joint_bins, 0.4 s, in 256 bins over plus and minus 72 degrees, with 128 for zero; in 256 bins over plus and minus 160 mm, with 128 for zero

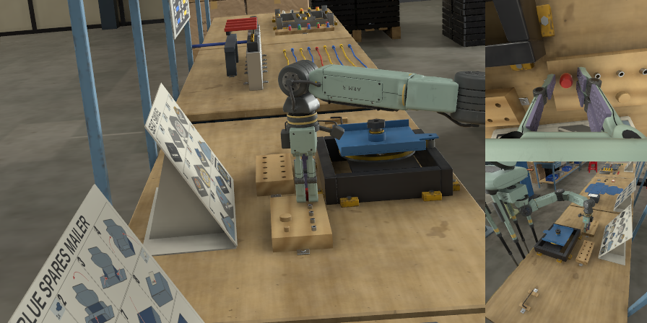R joints -55 97 86 86 83 95 155, 782 112 52, -1 0 -100, 11 99 0, 38. Torso joints 619. Base. Camera 856 1699 614, 4 -96 -29, -100 -1 -9

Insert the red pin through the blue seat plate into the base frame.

128 128 128 128 128 128 128 0 128 128 128 128
